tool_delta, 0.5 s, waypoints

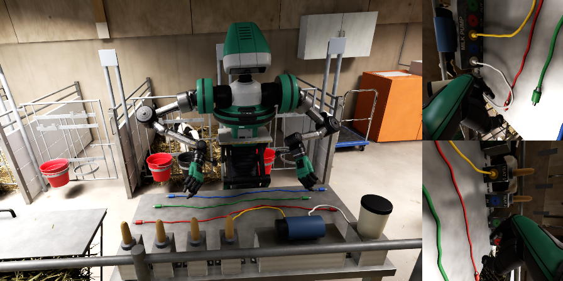R -139 662 919, -62 73 -28, 39 -2 -92, 22, tips 15 21 124, 15 73 125, 7 44 74, -10 40 66, -22 39 59. L 426 662 942, 63 77 -6, 38 -24 89, 21, tips 15 -21 125, 15 -72 125, 7 -43 74, -9 -41 66, -22 -39 60. Base. Camera 771, -2 41 91, 100 5 0

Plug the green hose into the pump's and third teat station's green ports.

R436412584525502523500t500500500i500500500m500500499r500500500l500500500 L547511519493495460501t500500500i500500500m500500500r500500499l500500500 B500500500
